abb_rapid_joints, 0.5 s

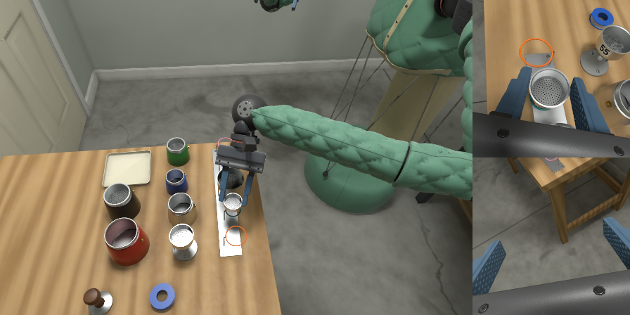R joints 47 30 -33 138 -116 87 14, 592 -5 278, 37 70 -61, 89 -45 3, 110. L joints 73 63 -80 102 -148 100 103, 825 576 105, 31 71 -63, 92 -39 0, 44. Torso joints 622. Camera 903 950 757, -13 -60 -79, -98 18 3
T_ROB_R: MoveAbsJ [47.5,30.0,-33.0,137.6,-115.6,86.8,13.8], vmax, fine, tool0;
T_ROB_R: g_MoveTo 110.0;
T_ROB_L: MoveAbsJ [73.4,62.9,-80.1,102.0,-148.3,99.6,102.7], vmax, fine, tool0;
T_ROB_L: g_MoveTo 43.8;
Set_torso [622.1];

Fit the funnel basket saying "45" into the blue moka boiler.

T_ROB_R: MoveAbsJ [47.5,30.0,-33.1,137.6,-115.6,86.8,13.8], vmax, fine, tool0;
T_ROB_L: MoveAbsJ [75.8,59.3,-79.1,100.2,-148.8,93.7,92.8], vmax, fine, tool0;
T_ROB_L: g_MoveTo 39.9;
